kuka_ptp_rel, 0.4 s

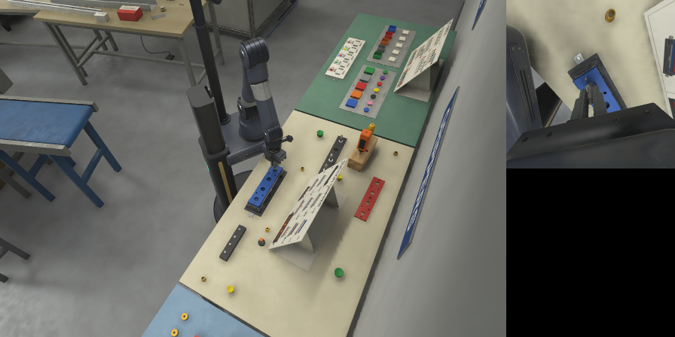R joints 89 21 130 -1 28 -110, 62 -238 98, -1 0 -100, 38 -93 0, 11. Torso joints 577. Base. Camera -300 -1101 1356, 17 57 -81, 92 -39 -9

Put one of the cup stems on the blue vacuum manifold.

PTP_REL {A1 0.16, A2 0.53, A3 -0.16, A4 0.08, A5 -0.33, A6 -0.27}
GRIP(0.0)
